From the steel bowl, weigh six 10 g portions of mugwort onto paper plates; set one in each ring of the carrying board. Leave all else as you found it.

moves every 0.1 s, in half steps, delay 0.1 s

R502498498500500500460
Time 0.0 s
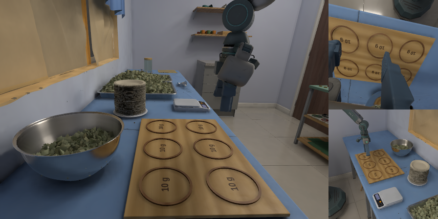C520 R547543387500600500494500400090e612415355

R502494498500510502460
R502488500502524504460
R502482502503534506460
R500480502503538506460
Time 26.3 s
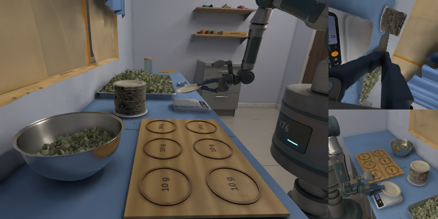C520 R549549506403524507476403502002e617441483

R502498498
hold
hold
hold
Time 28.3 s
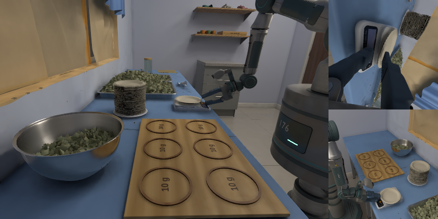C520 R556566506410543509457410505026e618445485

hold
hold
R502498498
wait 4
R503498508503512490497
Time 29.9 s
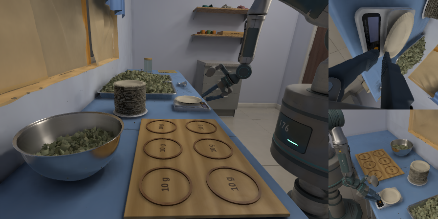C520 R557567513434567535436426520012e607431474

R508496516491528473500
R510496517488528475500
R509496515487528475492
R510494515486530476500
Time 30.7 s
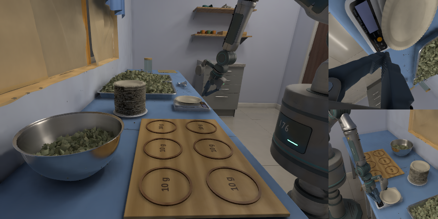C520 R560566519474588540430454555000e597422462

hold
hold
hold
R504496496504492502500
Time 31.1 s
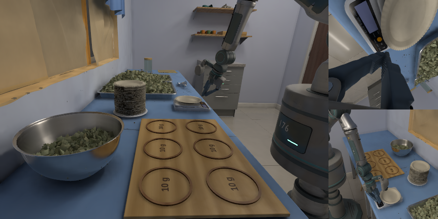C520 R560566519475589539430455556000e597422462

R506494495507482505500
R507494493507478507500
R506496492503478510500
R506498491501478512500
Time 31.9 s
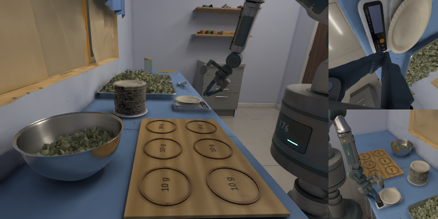C520 R561566517457584533424446536000e604423466

R502498486494476514500
R501498484491476513500
R500498485489474511500
R499498485489472510500
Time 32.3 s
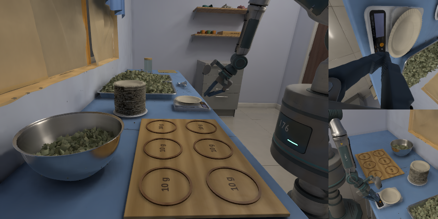C520 R561566514445581521424441526000e610425470

R499498484490470507500
R500498484489468505500
R499500484488466502500
R498500486490464498500
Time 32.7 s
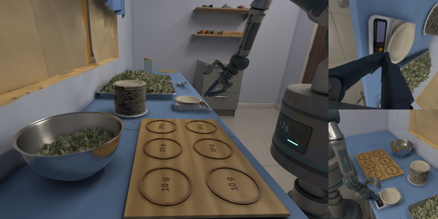C520 R561566511439579503422439515000e613428474

R499500486489466495500
R500500490494476496500
hold
hold
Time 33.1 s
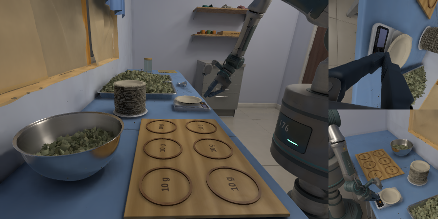C520 R560566509442580485419441502000e613431476

hold
R495516492
R487534489
R485536489
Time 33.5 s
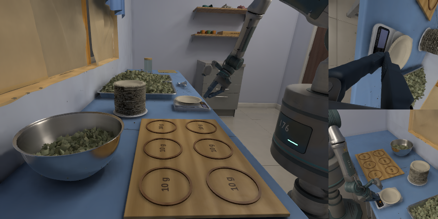C520 R560569508442580484419441501000e613432476

R490522497
R494512498
R496510500
R496506498
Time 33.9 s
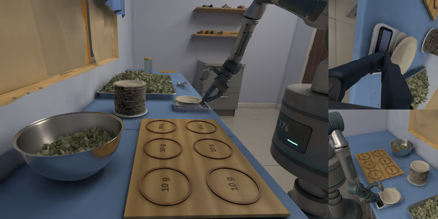C520 R557574508442580484419441501000e610437478

hold
hold
hold
R510480499
R518464499
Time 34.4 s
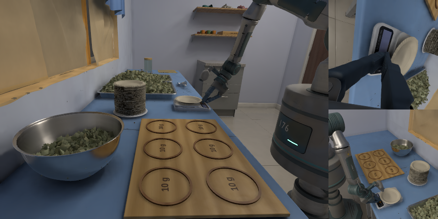C520 R557575508442580484419441501000e609438479

R522452500
R520456499
R512472499
hold
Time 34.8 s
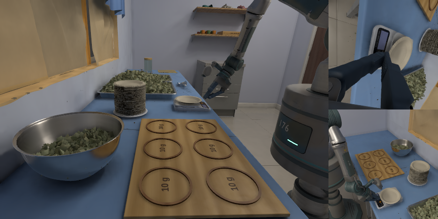C520 R560567508442580485419441501000e613432476

hold
hold
R502496498
hold
hold
R502496498
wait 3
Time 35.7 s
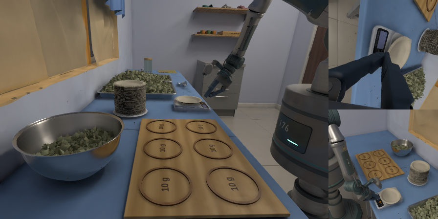C520 R561566508442580484419441501000e613431476

R490522497500498500500
R480542497
R480544496
R488524499
R494512498
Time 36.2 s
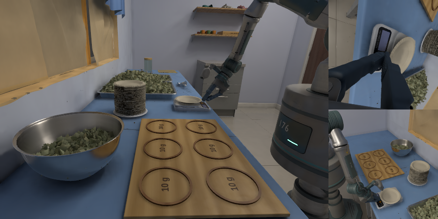C520 R558573508442580483419441501000e610436478

R496510498
R498508498
hold
hold
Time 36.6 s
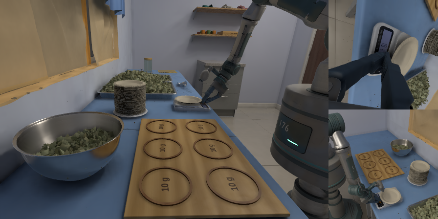C520 R556575508442580483419441501000e609438479

hold
R508484499
R516468499
R522454500
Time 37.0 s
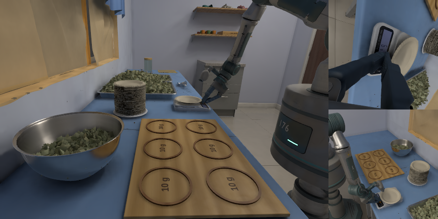C520 R557574508442580484419441501000e609438479

R520454498
R512468497
R506486498
hold
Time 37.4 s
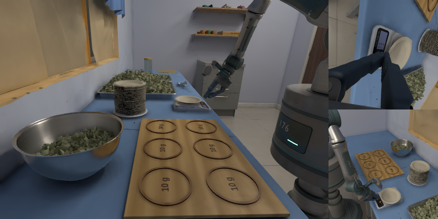C520 R560567508442580484419441501000e613431476

hold
hold
R465472489510500501510
R425446480518502499500
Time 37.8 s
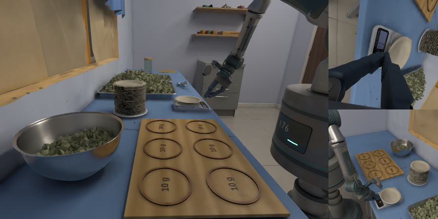C520 R560567508442580484419441501000e613431476

R400428470524502498500
R404432469522502500504
R408432467522502502500
R410434464522502502500
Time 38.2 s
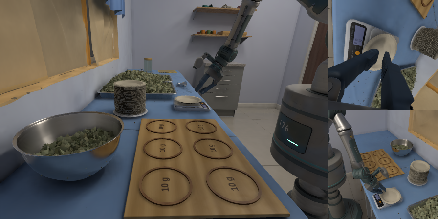C520 R543555503442582495419442494014e603421464

R407436456522500501500
R407444452520500501507
R405454446516500499500
R404466440514498499507
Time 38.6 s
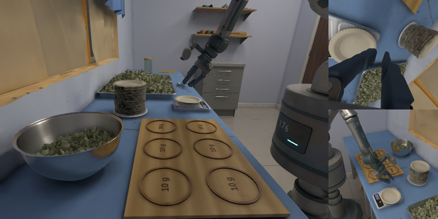C520 R525544495442581508419443486021e595412449

R404478434514498499500
R407490430512498499504
R409494425510498497500
R412496421508498497505
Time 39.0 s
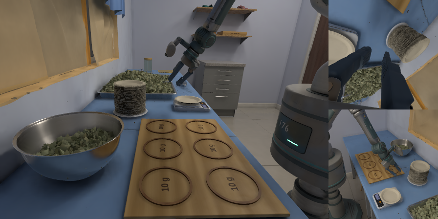C520 R505539483443581515418446480032e586410438

R415496417508500497500
R417496414506500497505
R422496411506500497500
R426496409504500496504
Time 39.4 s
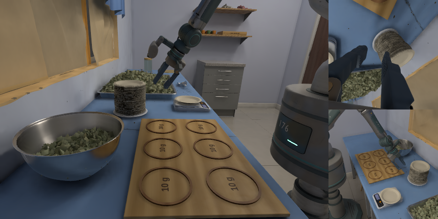C520 R488539466446582519416450477042e576412427

R431496405502500496500
R435498405500500496504
R437498402498500496500
R440498398498500496505
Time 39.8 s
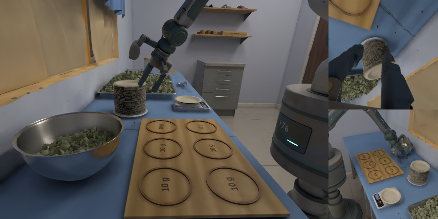C520 R473539448449583522415453476050e568416416

R442498392496500496500
R447498390497500494504
R451496390493502493500
R455498387492502495504
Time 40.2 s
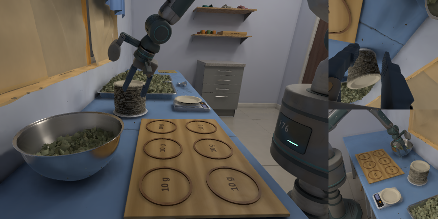C520 R461539427452585520413457478059e562420405

R457498385490500495500
R461498384488498495504
R465498384485498492500
R470498382483500492504
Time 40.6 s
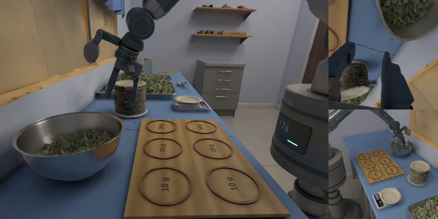C520 R452540405456589516411459481067e557425395

R473498380483498492500
R477498379481498492504
R482498377481496492500
R484496381479494491500
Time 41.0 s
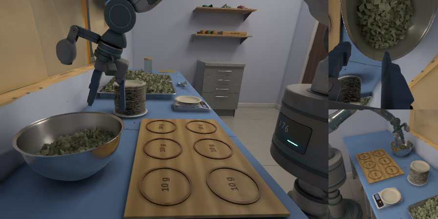C520 R446540381462592505408463485075e553432386

R492498420485496494500
R498498467
hold
hold
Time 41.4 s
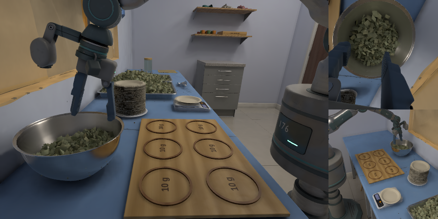C520 R444540364467594496407466486075e550437381

hold
hold
hold
R501498504
hold
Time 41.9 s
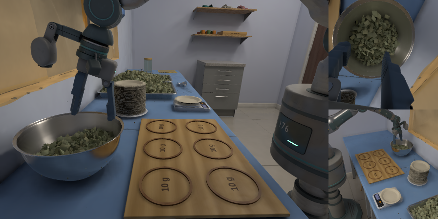C520 R444540364466594495407466486075e550437381

hold
hold
R476530501499500508500
R447562503498500516500
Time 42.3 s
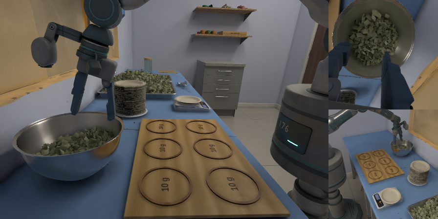C520 R444540365466594495407466486075e550437381

R435588503497500518500
R441584502497500518500
R461578503498500514500
R479576503499500510500
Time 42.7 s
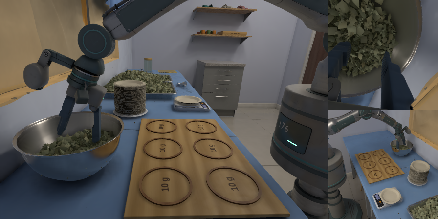C520 R431557365456590494411456487075e544451381

R492572503
R500568502500500502477
R508546501
R516526502500500502460
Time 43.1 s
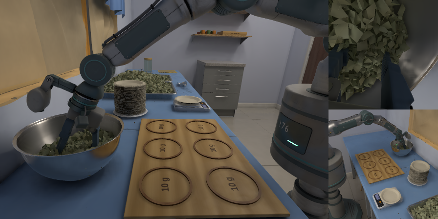C520 R429571365454589493412454487075e540463381

R520516503500500502460
R520518505500500502460
R518524505500500500477
R518528503
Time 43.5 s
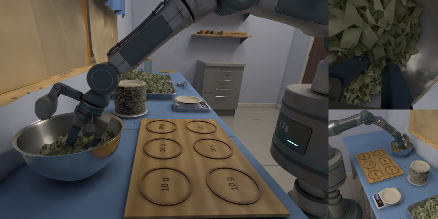C520 R433575365454588493413453487007e540463381

R514520502
R508508501
R504500501
R502494500
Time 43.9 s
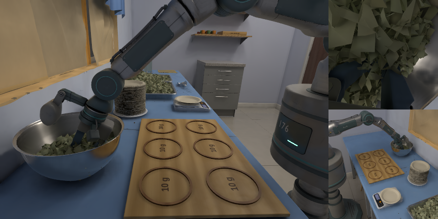C520 R434578366454588493413453487006e540464381

R502462500
R502426500
R502400500
R506400499500500498500
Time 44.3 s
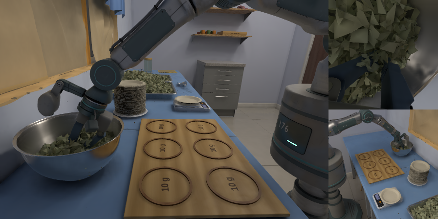C520 R435569366454588493413453487006e541459381

R511402495501500490500
R513402494502500484500
R515402494503500482500
R517410494503500482500
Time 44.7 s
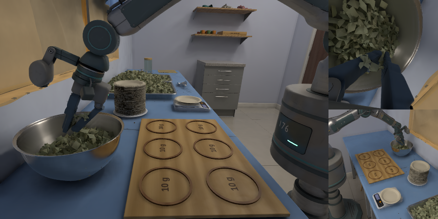C520 R436550365460591494410459487006e545447381

R513440496502500488500
R506474497
hold
hold
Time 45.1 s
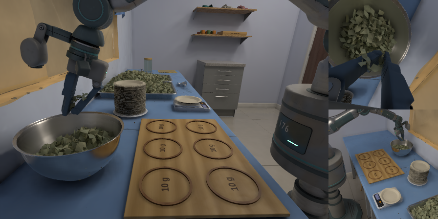C520 R438541364466594495407466486006e547443381

hold
hold
hold
hold
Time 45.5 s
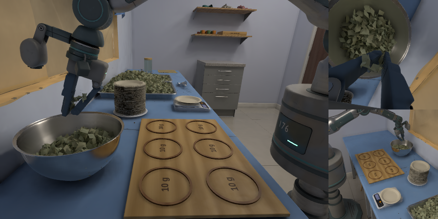C520 R438541364466594495407466486006e547443381

hold
hold
hold
hold
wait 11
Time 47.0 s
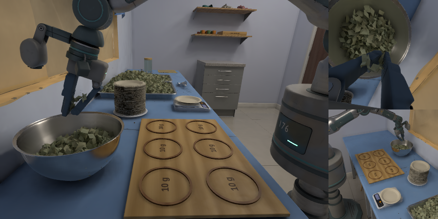C520 R438541364466594495407466486006e547443381

hold
hold
hold
hold
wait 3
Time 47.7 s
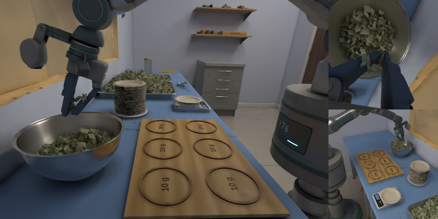C520 R438541364466594495407466486006e547443381

hold
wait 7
R504494515500502500500
R506490529500504500500
R509482554500508500500
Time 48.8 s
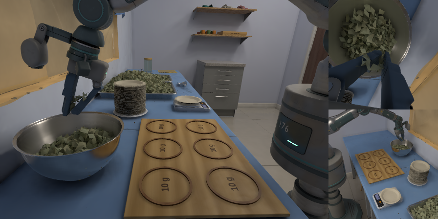C520 R438541366466594496407466487006e547443381

R511478572500510500500
R515474594500512500500
R522472607500514500500
R526468612500516500500
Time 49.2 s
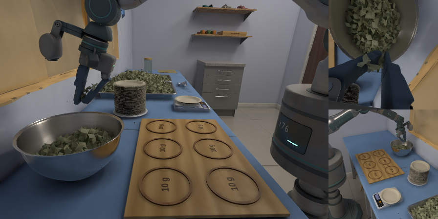C520 R440537381466594498406466494006e549438387

R529468612500518500500
R532470611500518500500
R535472610500516500500
R541476610502516498500
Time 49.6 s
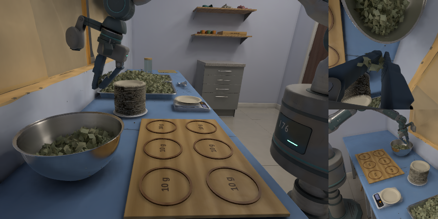C520 R446531403465594501406465505006e553430397

R544482609502518498500
R547488608502518500500
R550494606500518500500
R553496605500518500500
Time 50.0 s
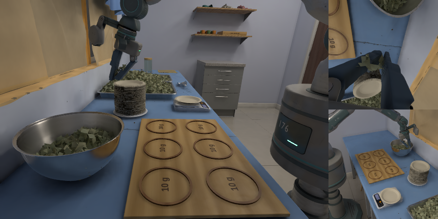C520 R454528425466594505408465516006e559424407

R556496603502518500500
R561496599502518500500
R564496597502518500500
R567496595499518498500
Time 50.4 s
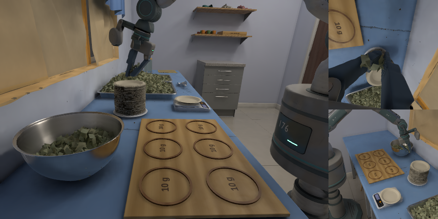C520 R465528446467594509410465527006e564419416

R571498595501518497500
R574498593502518499500
R576498588502518499500
R580496585500520500500
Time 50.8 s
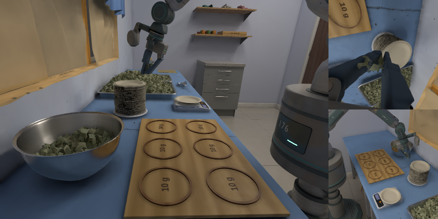C520 R479529465468594514414466538006e571416423

R583498583500520500500
R586506580502520499500
R587514578502518499500
R587528571502518499500
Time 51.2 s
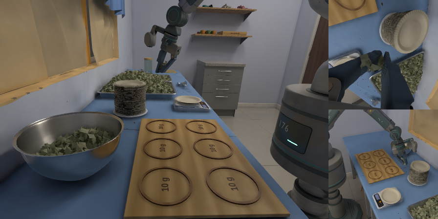C520 R495529482470594518420466549006e578412430

R587540565502518499500
R584552559502518499500
R583560556502518499500
R583564552500518500500
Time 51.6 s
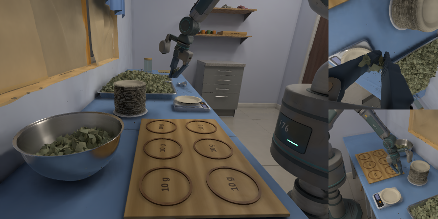C520 R511538496473594521427465559006e583412438

R584564547500516500500
R587566543501516499500
R581568540501516499500
R562572529501512499500
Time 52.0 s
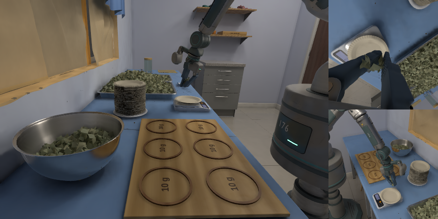C520 R528552506475594524434466567006e586417447

R540570519500508500522
R509538519
R486498528500502500540
R472474534501500499540
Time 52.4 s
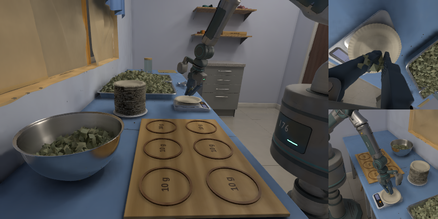C520 R533563511476594525437466570011e585424454

R474478533501500499540
R481488521500500500527
hold
hold
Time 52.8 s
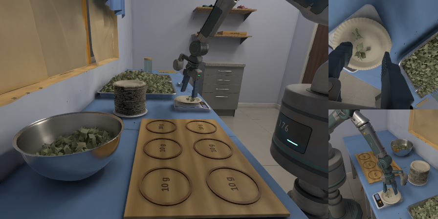C520 R528560516477594525437466570072e584426455

hold
hold
hold
hold
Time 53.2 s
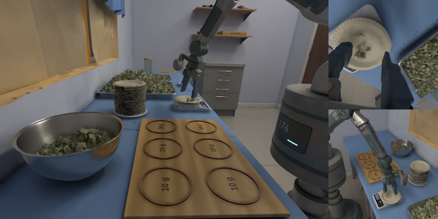C520 R528560516477594525437466570072e584426456

hold
R501496496
hold
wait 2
R518486465501498501500
